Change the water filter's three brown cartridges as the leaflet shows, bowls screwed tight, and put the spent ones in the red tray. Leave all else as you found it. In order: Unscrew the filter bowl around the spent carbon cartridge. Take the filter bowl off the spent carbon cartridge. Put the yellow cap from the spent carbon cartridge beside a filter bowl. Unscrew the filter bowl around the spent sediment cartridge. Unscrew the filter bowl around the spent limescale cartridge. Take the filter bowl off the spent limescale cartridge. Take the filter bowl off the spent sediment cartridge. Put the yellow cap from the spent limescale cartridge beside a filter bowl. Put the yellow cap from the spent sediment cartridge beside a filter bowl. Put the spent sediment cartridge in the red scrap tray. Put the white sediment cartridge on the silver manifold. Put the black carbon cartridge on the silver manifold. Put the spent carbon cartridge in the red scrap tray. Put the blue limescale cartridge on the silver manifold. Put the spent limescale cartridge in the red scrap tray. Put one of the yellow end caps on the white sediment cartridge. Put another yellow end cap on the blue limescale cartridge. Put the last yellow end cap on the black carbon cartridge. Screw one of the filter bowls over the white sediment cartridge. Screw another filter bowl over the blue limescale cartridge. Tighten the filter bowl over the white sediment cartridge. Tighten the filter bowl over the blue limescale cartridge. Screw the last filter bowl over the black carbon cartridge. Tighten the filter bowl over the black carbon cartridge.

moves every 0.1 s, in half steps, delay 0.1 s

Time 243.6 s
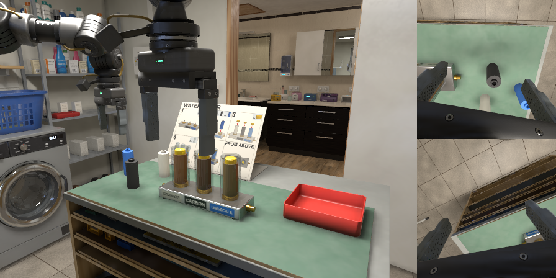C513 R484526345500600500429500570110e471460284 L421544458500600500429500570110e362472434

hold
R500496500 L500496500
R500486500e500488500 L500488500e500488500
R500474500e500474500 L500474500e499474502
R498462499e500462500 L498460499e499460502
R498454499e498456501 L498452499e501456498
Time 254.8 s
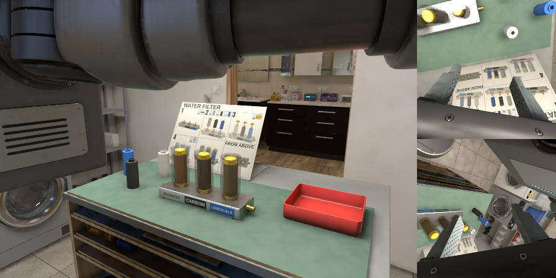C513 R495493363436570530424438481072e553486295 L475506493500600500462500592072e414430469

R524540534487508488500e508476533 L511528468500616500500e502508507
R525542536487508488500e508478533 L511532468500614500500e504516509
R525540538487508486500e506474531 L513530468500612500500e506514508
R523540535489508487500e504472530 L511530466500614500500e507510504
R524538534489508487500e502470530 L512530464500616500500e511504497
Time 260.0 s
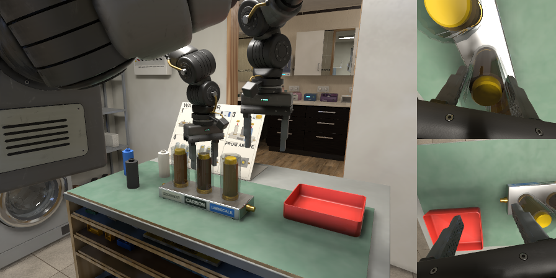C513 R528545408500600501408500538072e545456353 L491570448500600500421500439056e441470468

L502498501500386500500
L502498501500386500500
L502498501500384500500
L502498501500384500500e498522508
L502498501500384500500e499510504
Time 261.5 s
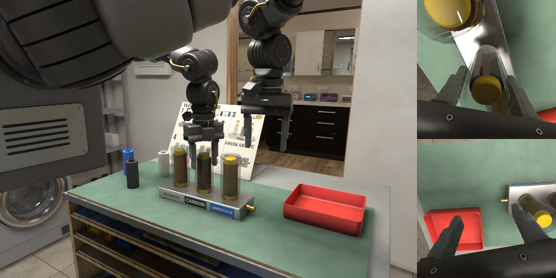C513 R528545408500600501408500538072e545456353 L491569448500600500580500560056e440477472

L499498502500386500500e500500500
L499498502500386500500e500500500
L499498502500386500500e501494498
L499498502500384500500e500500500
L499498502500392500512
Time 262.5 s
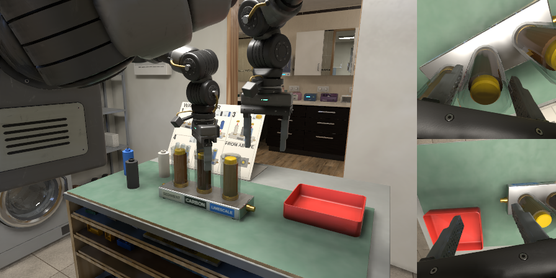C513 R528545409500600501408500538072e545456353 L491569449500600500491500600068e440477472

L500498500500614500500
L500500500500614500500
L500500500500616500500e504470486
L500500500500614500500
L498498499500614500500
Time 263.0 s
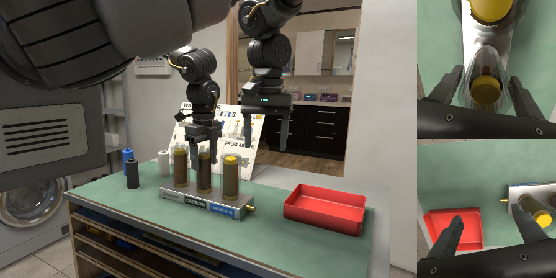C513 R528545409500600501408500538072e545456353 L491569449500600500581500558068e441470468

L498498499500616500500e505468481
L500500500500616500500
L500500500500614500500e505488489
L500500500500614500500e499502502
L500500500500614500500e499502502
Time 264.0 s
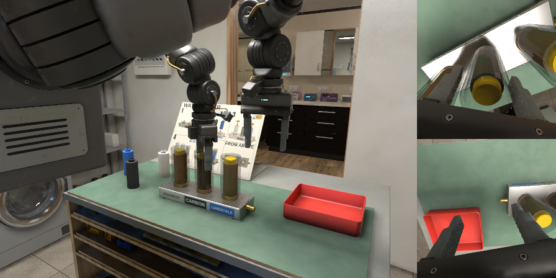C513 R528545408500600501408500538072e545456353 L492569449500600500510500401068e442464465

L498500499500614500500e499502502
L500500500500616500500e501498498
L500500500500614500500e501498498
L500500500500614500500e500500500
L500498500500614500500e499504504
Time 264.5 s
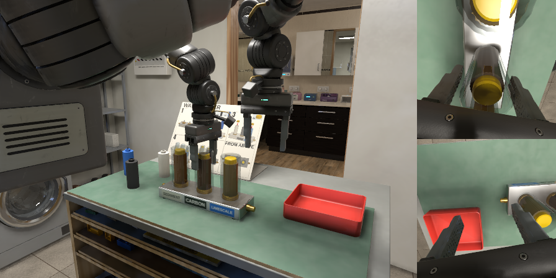C513 R528545408500600501408500538072e545456353 L491569449500600500419500441068e442464465

L500500500500614500500
L500500500500614500500e500500500
L500500500500606500478
L498500499499568502500
hold
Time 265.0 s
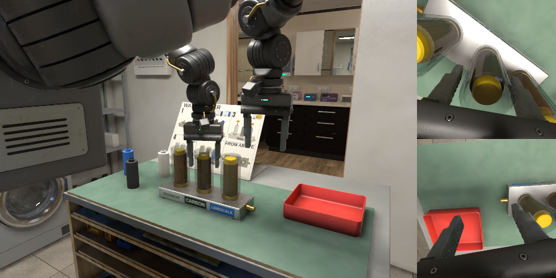C513 R528545409500600501408500538072e545456353 L491569449500600500404500527062e442463464

hold
hold
hold
hold
L500500500500452500500
L500498500500406500500
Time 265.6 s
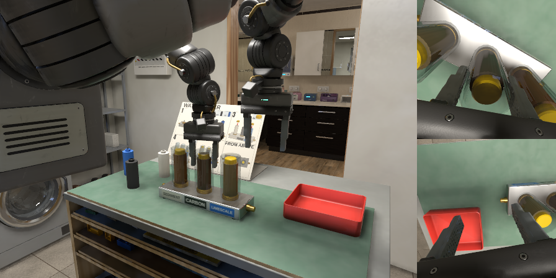C513 R528545408500600501408500538072e545456353 L491569449500600500401500517056e442464465

L500498500500386500500
L500498500500386500500
L500498500500386500500
L500498500500384500500
L500498500500384500500
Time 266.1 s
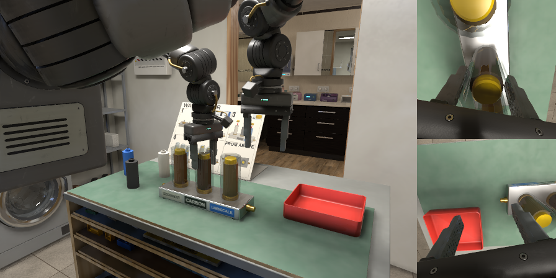C513 R528545408500600501408500538072e545456353 L491569448500600500435500424056e440472470

L502498501500386500500
L502498501500384500500
L502498501500384500500e499512504
L502498501500386500500e500500500
L501498502500386500500e501492498
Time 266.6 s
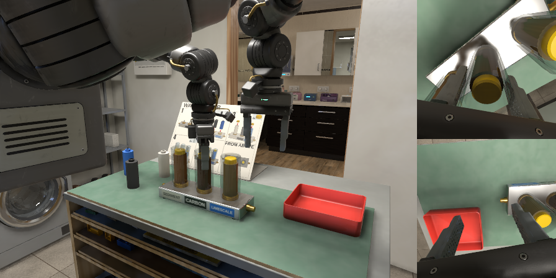C513 R528545408500600501408500538072e545456353 L491569448500600500533500405056e440477472

L501498502500384500500
L501498502502384501500e501496498
L501498502502384501500e501496498
L501498502502386501500e501494498
L499498502500386500500e500500500
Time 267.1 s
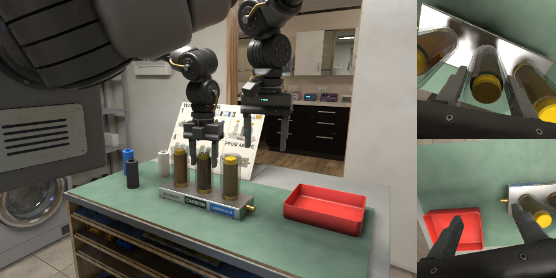C513 R528545408500600501408500538072e545456353 L491569448500600500598500481056e440477472

L499498502500386500500e501494498
L499498502500386500500e504494495
L499498502500386500500e503500497
L499498502500384500500e500500500
L499498502499384502500e500500500
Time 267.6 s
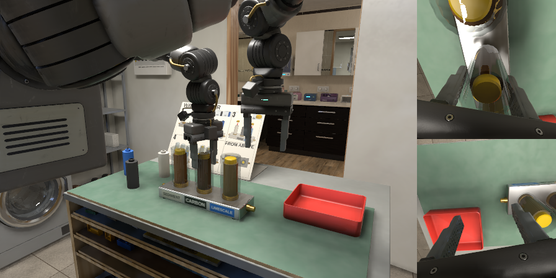C513 R528545408500600501408500538072e545456353 L491569448501600500566500576056e440476472

L499498502499386502500e501494498
L498498501500386500500e500500500
L498498501500384500500e500498500
L498498501499392502512e500500500
L498500501500432500500
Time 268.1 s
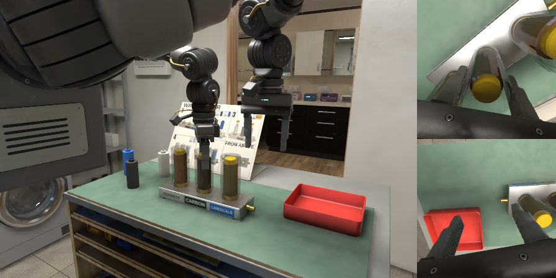C513 R528545408500600501408500538072e545456353 L491569448500600500470500595056e440476472

L498500501500484500500
L500500500500544500500
L501500498499590502500
L501500498499612502500e503474490
L501498498500614500500
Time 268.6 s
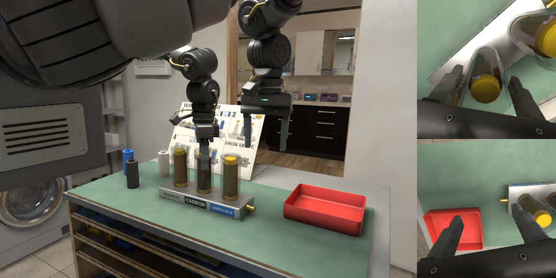C513 R528545409500600501408500538072e545456353 L491569449500600500511500599068e440474471

L500498500500616500500e504466485
L498500499500616500500
L500500500500614500500
L500498500500616500500e505470483
L500498500500616500500
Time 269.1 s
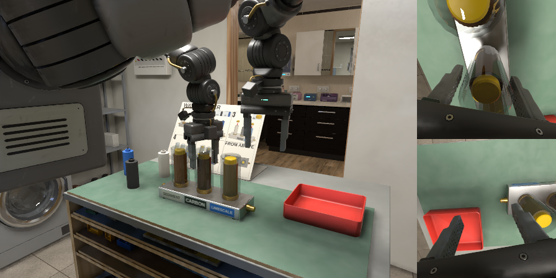C513 R528545409500600501408500538072e545456353 L491569449500600500592500540068e441466466

L498500499500614500500e503486490
L498500499500614500500e500500500
L500500500498614499500
L499500502500614500500e500500500
L500500500500614500500e499506504
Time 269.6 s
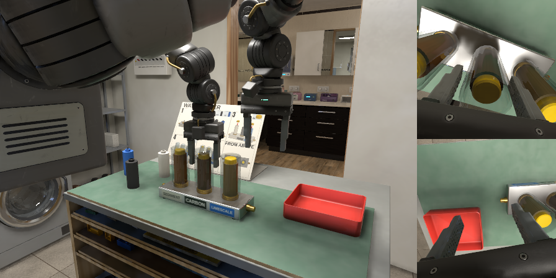C513 R528545409500600501408500538072e545456353 L491569449500600500581500441068e442464465

L500500500500616500500e499502502
L500498500500616500500e500500500
L498498499500614500500
L500500500500614500500e500500500
L500500500500616500500e499506504
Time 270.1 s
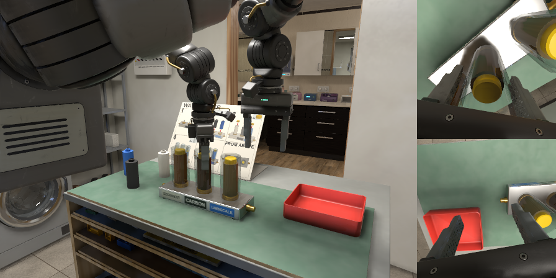C513 R528545408500600501408500538072e545456353 L491568449500600500490500401068e442464465

L500500500500616500500e499504502
L500500500500614500500e500500500
L500500500500614500500e500500500
L499500498500614500500e501496498
L500500500500616500500e500498500
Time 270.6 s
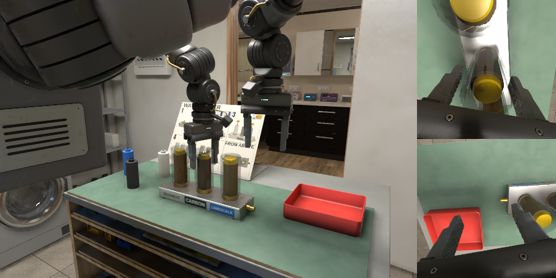C513 R528545408500600501408500538072e545456353 L491569449500600500409500459068e442464465

L500498500500614500500
L500500500500606500478
L500500500500568500500
hold
hold
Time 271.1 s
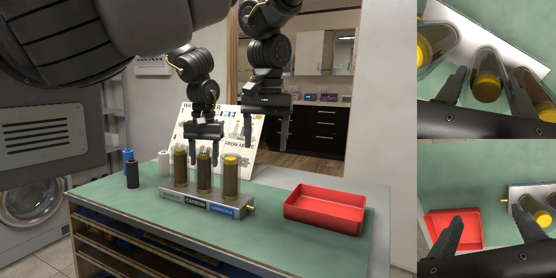C513 R528545408500600501408500538072e545456353 L491569449500600500404500529057e442461463

hold
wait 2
L500498500500454500500
L500498500500408500500
L500498500500386500500
L500498500500384500500
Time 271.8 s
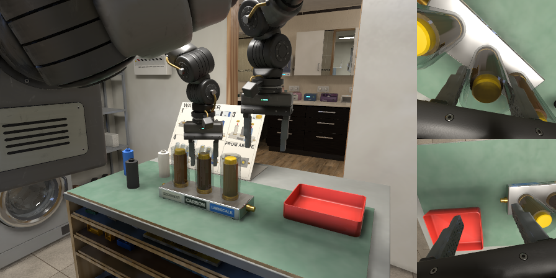C513 R528545409500600501408500538072e545456353 L491569449500600500401500487057e441465466

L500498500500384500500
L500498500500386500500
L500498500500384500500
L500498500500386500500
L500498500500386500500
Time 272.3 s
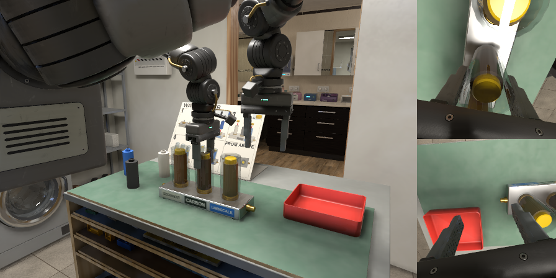C513 R528545409500600501408500538072e545456353 L491569448500600500462500408057e440473470

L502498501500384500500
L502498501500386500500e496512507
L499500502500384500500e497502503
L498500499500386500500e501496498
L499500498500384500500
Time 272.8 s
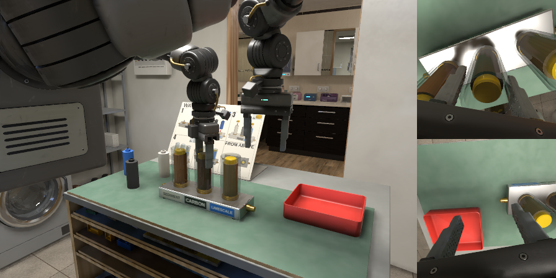C513 R528545408500600501408500538072e545456353 L491568449500600500561500421059e440476472

L499500502500386500500e500498500
L500500500500384500500e501494498
L500500500500386500500e501494498
L500500500500386500500e500500500
L500500500500386500500e500500500
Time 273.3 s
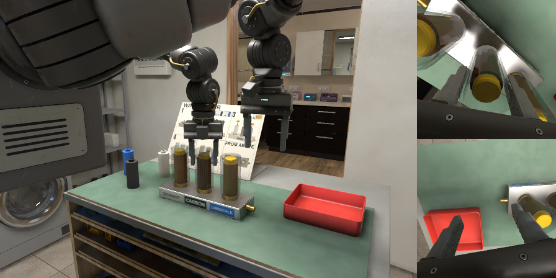C513 R528545408500600501408500538072e545456353 L491568448500600500599500512057e440476472

L500500500500386500500e500500500
L500500500500384500500e500500500
L500500500500384500500e503500497
L500500500500384500500e500502500
L500500500500386500500e501496498
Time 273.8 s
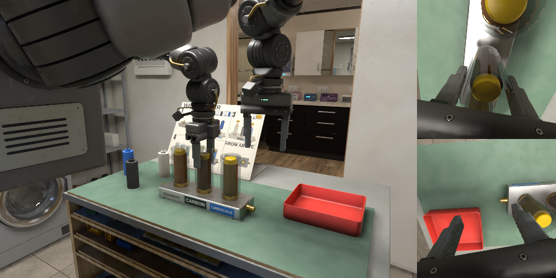C513 R528545408500600501408500538072e545456353 L491568448500600500539500592057e439476472

L500500500500386500500
L499500502500392500512e499514504
L499500502500432500500
L499500502500482500500
L501498498500544500500
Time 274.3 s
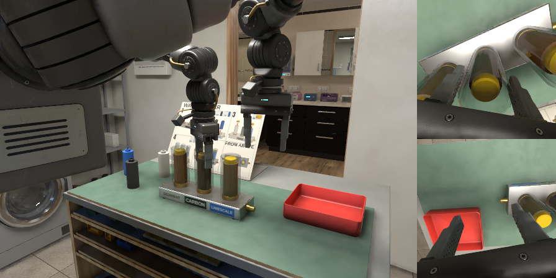C513 R528545408500600501408500538072e545456353 L491568449500600500461500592069e439477472

L501498498500590500500
L501500498500610500500e503470490
L500500500500614500500
L500498500500614500500
L498500499500616500500
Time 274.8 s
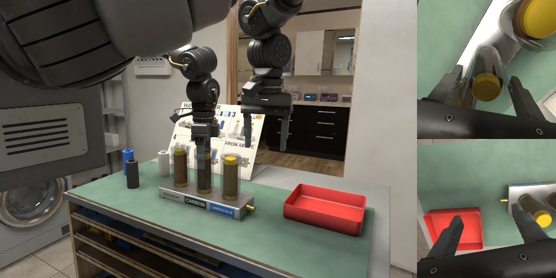C513 R528545408500600501408500538072e545456353 L491568449500600500541500591069e440471470

L500500500500616500500e505468483
L500500500500614500500
L500498500500614500500
L498498499500614500500
L499500502500614500500e503486490
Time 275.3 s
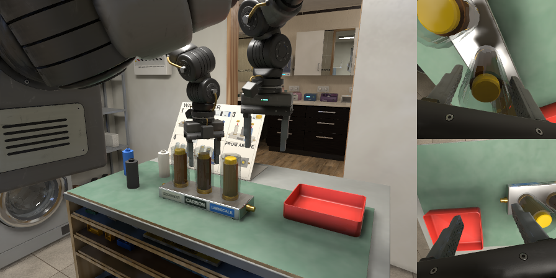C513 R528545408500600501408500538072e545456353 L491568448500600500599500510069e441464466

L499500502500616500500e501496498
L500500500500614500500
L500500500500614500500e500500500
L500498500500614500500e499506504
L500500500500614500500e499504502
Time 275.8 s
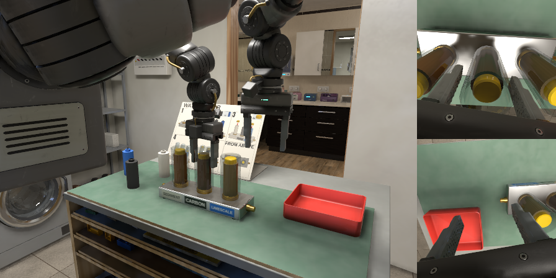C513 R528545408500600501408500538072e545456353 L491568449500600500559500419069e442464465

L500500500500614500500e498498501
L498500499500608500478
L499500498500570500500
hold
L500498500
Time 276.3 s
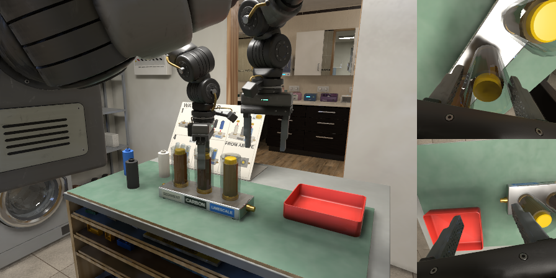C513 R528545408500600501408500538072e545456353 L491568448500600500481500402056e442462464

hold
hold
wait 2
L500498500500452500500
L500498500500406500500
L500496500500388500500
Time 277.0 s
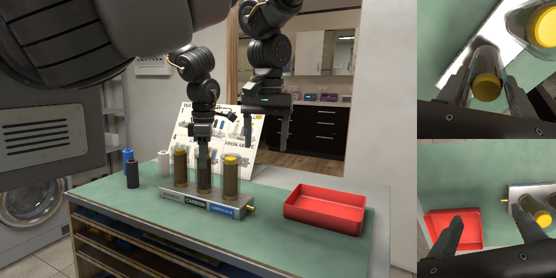C513 R528545408500600501408500538072e545456353 L491568448499600500513500401056e441465466

L500496500501384498500
L500496500501384498500
L499496502500386500500
L499496502500386500500
L499494502500386500500e497522510
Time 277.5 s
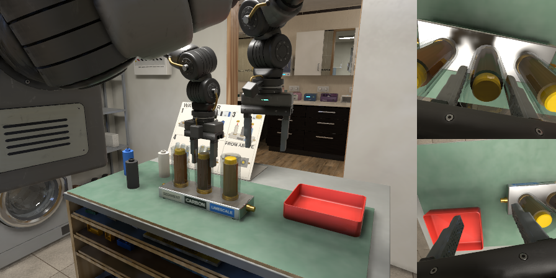C513 R528545408500600501408500538072e545456353 L491568448500600500592500461056e440473471

L499494502500386500500
L499494502500384500500e499504502
L499494502500384500500
L499494502500386500500e501494498
L499494502502384501500e501490496
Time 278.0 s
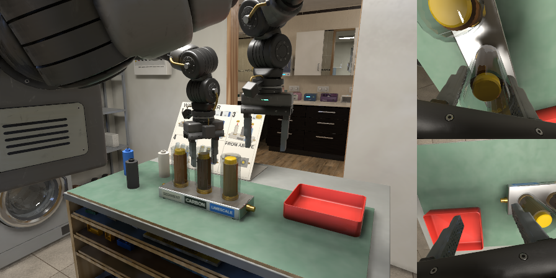C513 R528545408500600501408500538072e545456353 L491568448500600500580500560056e439476472

L499492502502386501500e501490496
L499492502502386501500e500500500
L498492501500384500500e501494498
L498492501500386500500e500498500
L498492499500394500500e500500500
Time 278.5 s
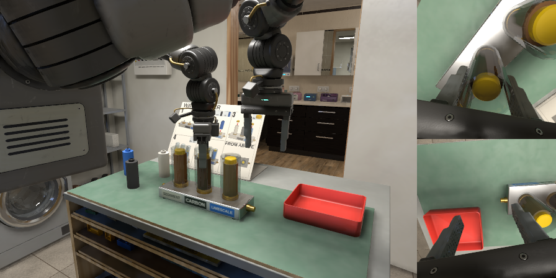C513 R528545408500600501408500538072e545456353 L491568448500600500489500599056e439476472

L498492499500430500500
hold
L500500500499496502500
hold
L501500498500500500500
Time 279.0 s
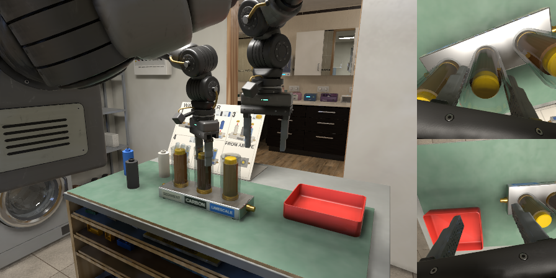C513 R528545409500600501408500538072e545456353 L491567449500600500459500591056e439476472

hold
hold
hold
hold
L500480500500510500500
L500456500500520500500
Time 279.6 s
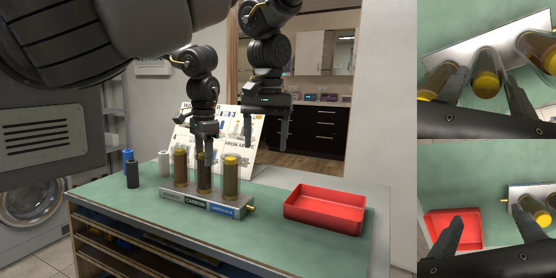C513 R528545409500600501408500538072e545456353 L491567448500600500460500591056e439475472

L500426500500530500500e490430491
L498406499500538500500e486406482
L499394498500542500500e483404479
L497394497500544500500
L492400490500544500500
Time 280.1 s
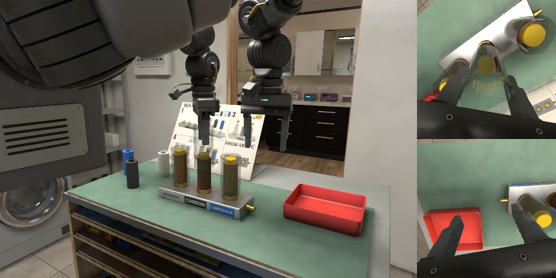C513 R528545408500600501408500538072e545456353 L491545448500600500490500599056e435455468

L485414477500544500500
L470446452499542502500
L454476427499542502500e487468488
L447500415500542500500e494480490
L448516417500542500500e503492490
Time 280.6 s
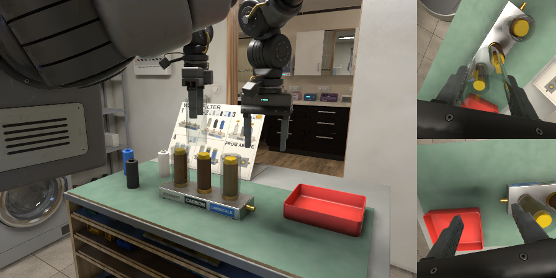C513 R528545409500600501408500538072e545456353 L484530437500600500529500596056e431443465

L461546438500544500500
L477574465499542502500
L490576485498534501500
L497562495498524499500
L498534499500512500500
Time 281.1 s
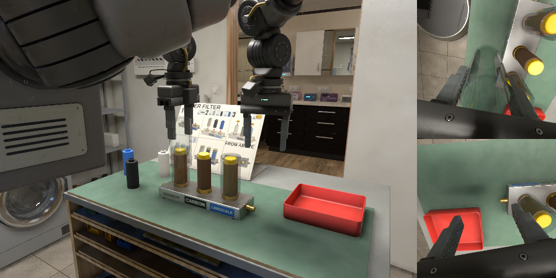C513 R528545408500600501408500538072e545456353 L477544425500600500561500580056e436451465

hold
hold
hold
L502526501
L502556501
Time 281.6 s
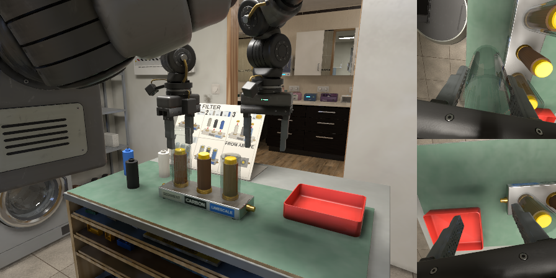C513 R528545408500600501408500538072e545456353 L476547425500600500563500578056e437454465

L500588500e524560502
L500602500e527570499
L500604500e525576499
L500592500501502498500e518570501
L500568500e513552499
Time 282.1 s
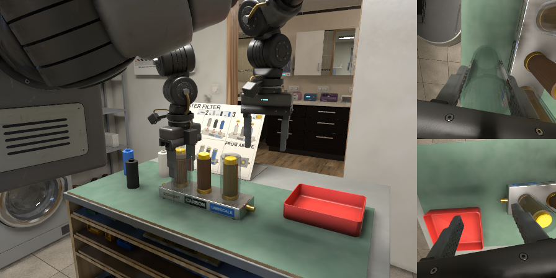C513 R528545408500600501408500538072e545456353 L477572425499600500563500577056e444472465

L498542499500500500516
L498520499
hold
hold
hold
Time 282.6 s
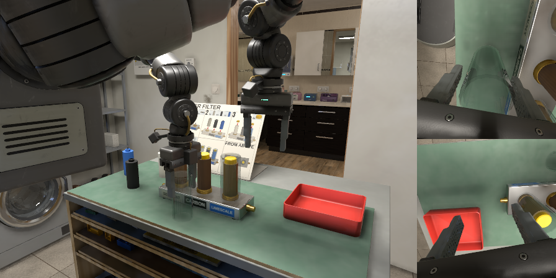C513 R528545408500600501408500538072e545456353 L477580425500600500564500577072e445476465

hold
L500472500
L500442500
L501412502
L503398505500500500478e474418503
L517402528
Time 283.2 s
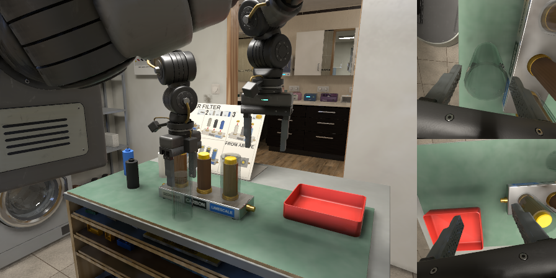C513 R528545408500600501408500538072e545456353 L477566425500600500564500577072e441464466

L533420553
L549454578
L556482590
L550498582
L538500564
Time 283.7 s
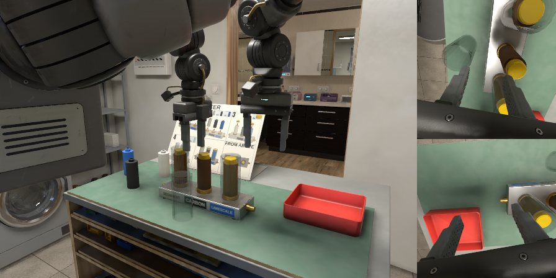C513 R528545409500600501408500538072e545456353 L488552442500600500563501577050e437458468

L520500534
hold
L500500500
hold
L500504500
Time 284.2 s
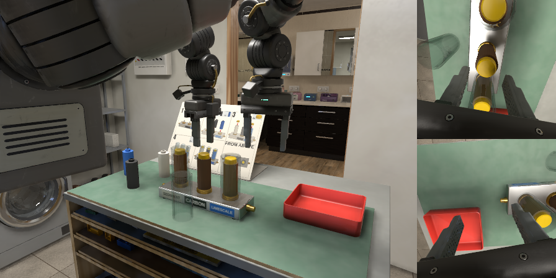C513 R528545408500600501408500538072e545456353 L491552448500600500564500577050e437459468

L500522500e504508499
L500540500
L501544498
L500536500
L500522500
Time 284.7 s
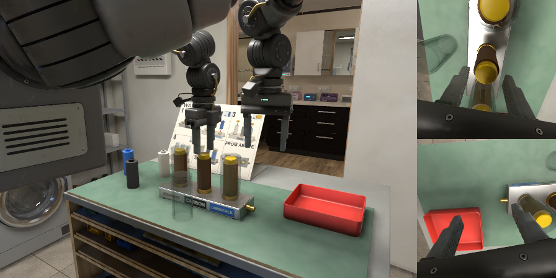C513 R528545408500600501408500538072e545456353 L491560448500600500563500577050e439464468

hold
hold
L498498499501500498474
hold
L500500500500500500500
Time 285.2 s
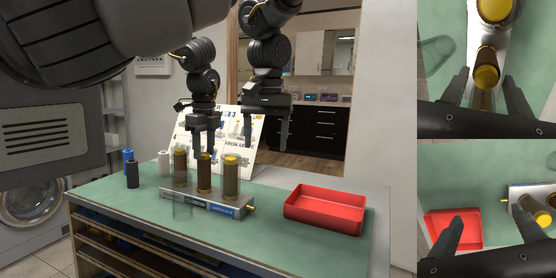C513 R528545408500600501408500538072e545456353 L491562448500600500563500577050e439464468

hold
hold
hold
hold
hold
L498480499
